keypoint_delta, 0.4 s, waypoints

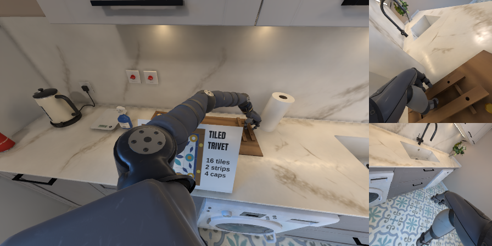R 521 321 -330, 0 100 0, 91 0 41, 96, tips 15 -12 123, 21 106 124, 4 106 125, -13 107 122, -28 104 102. L 422 567 559, 0 100 0, -99 0 12, 17, tips 15 -24 124, 15 -70 125, 6 -44 74, -10 -40 66, -22 -39 60. Base. Head 66 43. Camera 598, 0 68 73, 100 0 0

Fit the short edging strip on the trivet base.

R500500500 L500500500504500500494500501t500496500i500503500m500500500r500500500l500500500
